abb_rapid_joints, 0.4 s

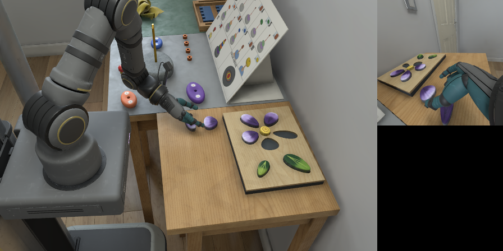R joints -47 42 17 125 96 -75 52, 371 203 47, 80 15 -58, 19 -98 0, 41, tips 12 3 105, 13 77 106, 6 36 62. Torso joints 537. Base. Camera 314 -514 778, 3 68 -73, 100 -4 0
MoveAbsJ [-47.3,41.8,16.8,125.0,95.7,-74.6,52.4], vmax, fine, tool0;
g_MoveTo 41.3;
Set_thumb [12.3,2.6,104.5];
Set_index [12.6,76.5,105.6];
Set_middle [5.6,36.4,62.0];
Set_torso [537.4];
Set_base [0.0,0.0,0.0];

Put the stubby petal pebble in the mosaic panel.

MoveAbsJ [-46.6,43.1,15.7,123.5,93.9,-73.8,51.9], vmax, fine, tool0;
g_MoveTo 41.4;
Set_thumb [12.4,2.3,104.5];
Set_index [12.7,76.7,105.5];
Set_middle [5.7,36.4,62.1];
Set_base [0.0,0.3,0.0];
